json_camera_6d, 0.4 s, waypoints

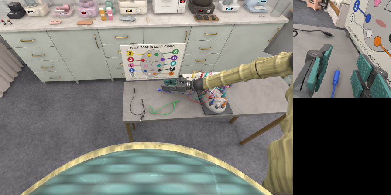R 133 -88 980, -90 -4 43, 31 -76 58, 44. Base. Camera 809, 0 -60 -80
{"arm": {"position": [0.133, -0.088, 0.980], "rotation": [-0.306, -0.654, -0.691, 0.311, -0.755, 0.577], "gripper": 0.044}, "base": [0.000, 0.000, 0.000]}

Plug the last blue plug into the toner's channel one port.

{"arm": {"position": [0.124, -0.078, 0.996], "rotation": [-0.305, -0.653, -0.693, 0.320, -0.756, 0.571], "gripper": 0.044}, "base": [0.000, 0.000, 0.000]}
